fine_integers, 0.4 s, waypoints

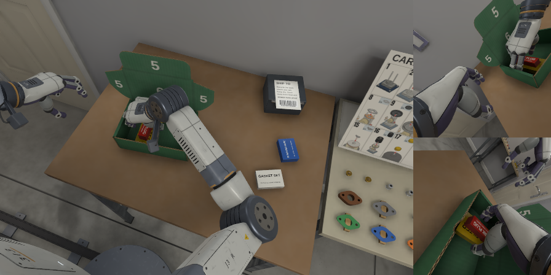R 524 24 843, 28 3 -96, -14 99 -1, 71, tips 15 4 124, 23 90 125, 6 89 125, -10 40 64, -21 39 59. L 470 210 934, 24 -7 -97, -93 27 -25, 63, tips 15 -8 124, 24 -86 126, 6 -86 126, -10 -41 66, -21 -39 59. Camera 189 -283 1513, 47 16 -87, 34 -94 1
52434,2380,84307,-1968,28541,205,7071,1472,368,12416,2331,9008,12540,620,8870,12541,-989,3981,6385,-2138,3900,5866,46970,21025,93421,-17845,23817,-3085,6288,1497,-805,12396,2370,-8614,12591,644,-8572,12557,-973,-4056,6563,-2119,-3880,5942

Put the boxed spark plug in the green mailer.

52410,2423,87292,-1863,28500,215,7084,1486,357,12384,2326,8949,12547,620,9070,12541,-984,4054,6578,-2136,3873,5901,46971,21035,93410,-17848,23817,-3087,6200,1490,-808,12400,2368,-8633,12591,641,-8566,12561,-975,-4057,6575,-2092,-3883,5948
